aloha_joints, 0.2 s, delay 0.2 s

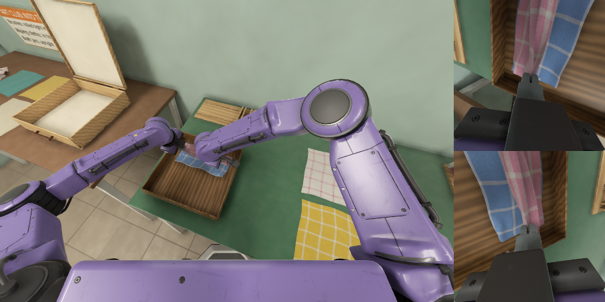R joints 113 -8 46 90 -71 -62 42, 505 31 79, 38 -13 -92, 86 -31 40, 3. L joints 56 52 112 103 -100 -82 -36, 566 202 80, 37 -12 -92, -86 31 -39, 2. Torso joints 758. Base. Head 0 55. Camera 122 0 683, 57 0 -82, 0 -100 0
[0.972, 0.901, 1.954, 1.801, -1.744, -1.426, -0.634, 0.03, 1.974, -0.137, 0.805, 1.574, -1.242, -1.090, 0.726, 0.03, 0.758, 0.000, 0.000, 0.000, 0.000, 0.960]

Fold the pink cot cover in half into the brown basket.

[0.793, 1.060, 1.941, 1.971, -2.111, -1.082, -0.599, 0.04, 1.936, -0.301, 0.746, 1.629, -1.452, -1.182, 1.108, 0.04, 0.757, 0.000, 0.000, 0.000, 0.001, 0.960]
